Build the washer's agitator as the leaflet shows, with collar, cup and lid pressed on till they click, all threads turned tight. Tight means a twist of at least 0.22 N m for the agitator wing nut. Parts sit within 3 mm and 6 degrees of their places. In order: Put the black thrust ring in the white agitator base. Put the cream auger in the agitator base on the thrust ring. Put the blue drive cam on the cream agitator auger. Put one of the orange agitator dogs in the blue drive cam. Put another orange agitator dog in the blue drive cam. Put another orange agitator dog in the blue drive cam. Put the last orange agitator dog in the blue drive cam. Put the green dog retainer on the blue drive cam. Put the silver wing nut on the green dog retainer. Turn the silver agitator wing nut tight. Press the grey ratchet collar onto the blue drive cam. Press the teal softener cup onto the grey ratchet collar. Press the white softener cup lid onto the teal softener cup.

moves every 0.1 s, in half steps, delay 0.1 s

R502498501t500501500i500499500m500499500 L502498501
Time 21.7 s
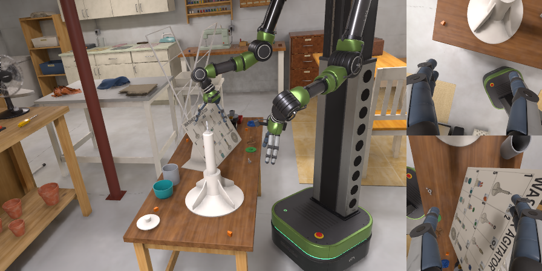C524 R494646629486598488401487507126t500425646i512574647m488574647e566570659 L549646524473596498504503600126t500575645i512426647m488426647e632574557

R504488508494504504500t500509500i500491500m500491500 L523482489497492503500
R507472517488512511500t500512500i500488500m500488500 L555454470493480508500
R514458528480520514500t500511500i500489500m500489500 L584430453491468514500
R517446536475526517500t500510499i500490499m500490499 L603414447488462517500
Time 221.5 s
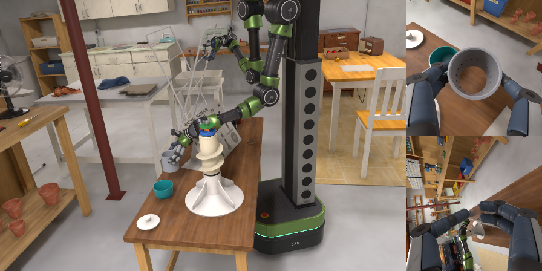C524 R491588751429556458533580550015t500483630i512516631m488516631e568616717 L441673588432570479471500596072t500546645i512457646m488456646e565614609

L541360468500492500500
L541360468500492500500
L543362466500492500500
L544362464500492500500
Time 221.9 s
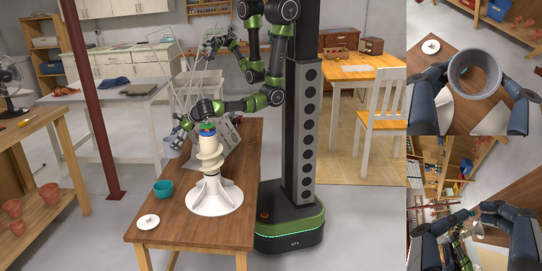C524 R491588751429556458533580550015t500483630i512516631m488516631e568616717 L447652583433570476467500594072t500546645i512457646m488456646e572615610

L547364461498490499500
L548364459498490499500
L551368456498490499500
L554368453500490500500
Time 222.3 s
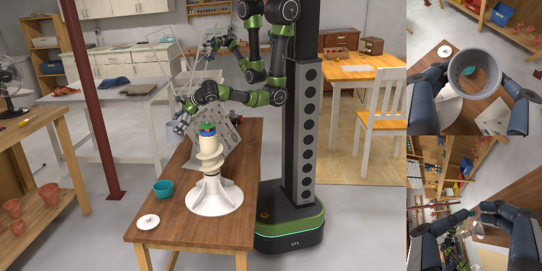C524 R491588751429556458533580550015t500483630i512516631m488516631e568616717 L454630578434570473462501593072t500546645i512457646m488456646e573616610

L559372451500488500500
L564376448500488500500
L571384442500486500500
L577392436500486500500
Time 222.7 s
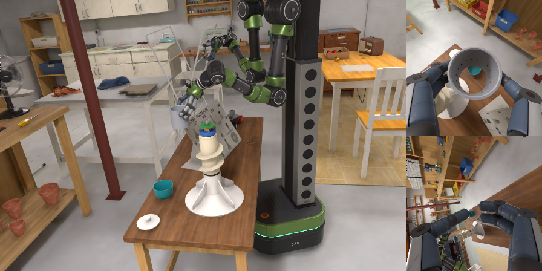C524 R491588750429556458533580550015t500483630i512516631m488516631e568616717 L463611570436570469457500590072t500546645i512457646m488456646e571615608

L586408428498484499500
L592426422498482499500
L596454419498482499500
L594480422500482500500
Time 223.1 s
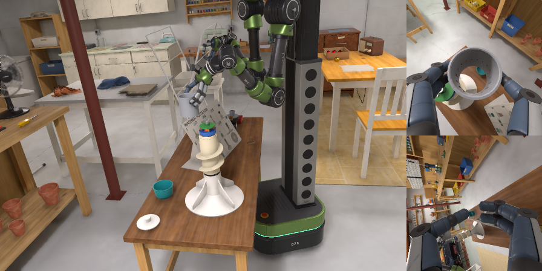C524 R491588750429556458533580550015t500483630i512516631m488516631e568616717 L476595560439570464450501586072t500546645i512457646m488456646e569615604

L580498434501484498500
L561506451501488498500
L538504471
L520502486498496499500
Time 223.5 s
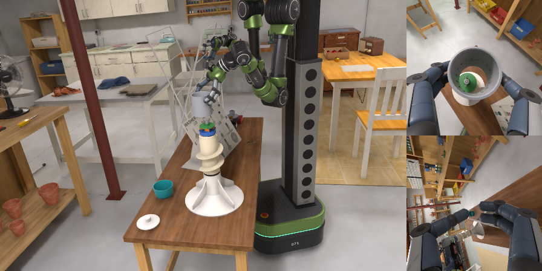C524 R491588750429556458533580550015t500483630i512516631m488516631e568616717 L489593549442571459442501582072t500546645i512457646m488456646e573615603

L508500494
hold
hold
hold
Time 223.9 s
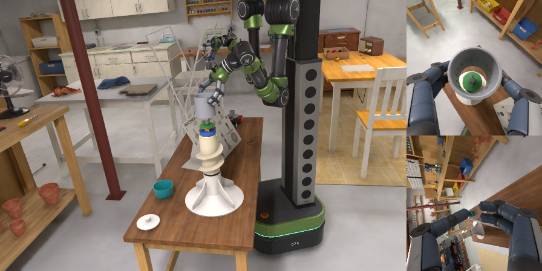C524 R491588750429556458533580550015t500483630i512516631m488516631e568616717 L492594547443570457441502581072t500546645i512457646m488456646e573615603

L502520501
L503542499503500499500
L503560499
L503562499
L502556501500500500500
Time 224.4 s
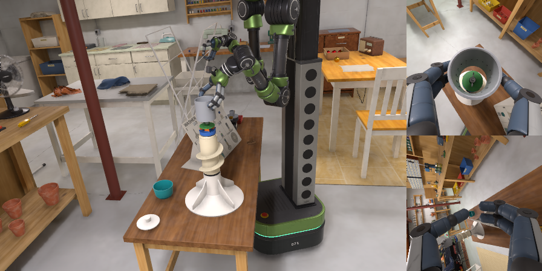C524 R491588750429556458533580550015t500483630i512516631m488516631e568616717 L491599547444571458441501581072t500546645i512457646m488456646e576615606

L502548501
L502544501
L502544501
L504544501
